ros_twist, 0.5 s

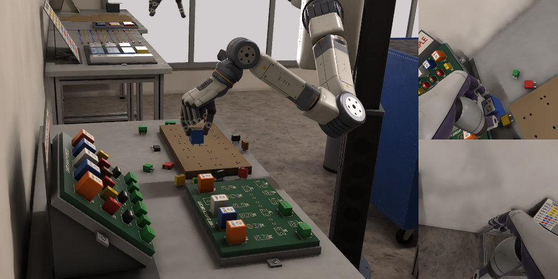R 614 -64 327, 0 0 -100, 100 0 0, 96, tips 15 -12 123, 21 106 124, 4 106 125, -13 107 122, -28 104 102. L 368 619 130, 0 0 -100, -91 -42 0, 15, tips 15 -26 124, 16 -68 125, 6 -45 62, -10 -43 56, -22 -42 51. Base. Camera 149 1815 554, 14 -93 -35, -99 -17 4

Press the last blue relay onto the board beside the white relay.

right_twist: {linear: {x: 0.000, y: 0.000, z: 0.000}, angular: {x: 0.00, y: 0.00, z: 0.00}}
right_gripper: {position: 0.096}
right_thumb: {thumb_x: 0.000, thumb_y: 0.000, thumb_z: 0.000}
right_index: {index_x: 0.000, index_y: 0.000, index_z: 0.000}
right_middle: {middle_x: 0.000, middle_y: 0.000, middle_z: 0.000}
right_ring: {ring_x: 0.000, ring_y: 0.000, ring_z: 0.000}
right_little: {little_x: 0.000, little_y: 0.000, little_z: 0.000}
left_twist: {linear: {x: -0.094, y: 0.224, z: -0.013}, angular: {x: 0.00, y: 0.00, z: 0.00}}
left_gripper: {position: 0.000}
left_thumb: {thumb_x: 0.000, thumb_y: 0.000, thumb_z: 0.000}
left_index: {index_x: 0.000, index_y: 0.000, index_z: 0.000}
left_middle: {middle_x: 0.000, middle_y: 0.000, middle_z: 0.000}
left_ring: {ring_x: 0.000, ring_y: 0.000, ring_z: 0.000}
left_little: {little_x: 0.000, little_y: 0.000, little_z: 0.000}
cmd_vel: {linear: {x: 0.000, y: 0.000}, angular: {z: 0.000}}
